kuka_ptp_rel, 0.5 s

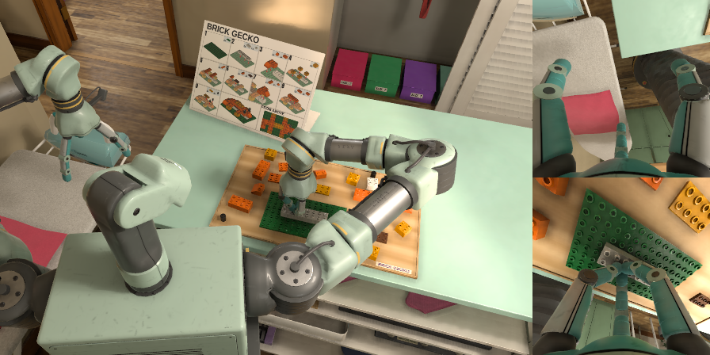R joints 99 59 -112 125 -121 90 -31, 393 -282 50, 1 0 -100, -34 -94 0, 0, tips 0 -6 147, 7 4 146, -5 4 146. L joints 108 45 -89 109 -116 122 -67, 448 220 235, 0 0 -100, 0 -100 0, 142, tips 0 82 147, 71 -41 147, -71 -41 147. Torso joints 370. Base. Camera -279 -141 970, 65 -6 -76, -7 -100 2

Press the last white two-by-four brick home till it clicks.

R: PTP_REL {A1 0.70, A2 -0.08, A3 0.16, A4 -0.15, A5 0.65, A6 0.54, A7 -0.50}
R: GRIP(28.3)
R: SET_thumb({thumb_x 0.0, thumb_y 16.9, thumb_z -11.8})
R: SET_index({index_x -20.2, index_y -11.2, index_z -16.9})
R: SET_middle({middle_x 20.0, middle_y -11.5, middle_z -17.2})
L: PTP_REL {A1 -0.10, A2 -0.11, A3 -0.10, A4 -0.29, A5 -0.05, A6 -0.08, A7 -0.16}
